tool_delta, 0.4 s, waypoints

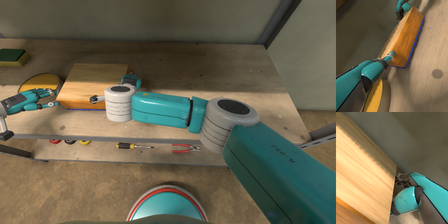R -121 332 270, -18 93 32, 9 -31 95, 63, tips 11 -8 81, 16 68 83, 3 70 83, -8 70 80, -19 69 68. L -338 334 204, 15 96 25, -50 29 -81, 12, tips 45 -58 57, 13 -77 75, 4 -82 82, -13 -77 78, -28 -65 67. Head 2 60. Camera 364, 0 87 50, 100 0 0

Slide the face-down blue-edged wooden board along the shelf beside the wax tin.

R482511457500501500500t516499498i500500500 L481500458500501502504t500501500i522494495m500500500r500500500l499500500
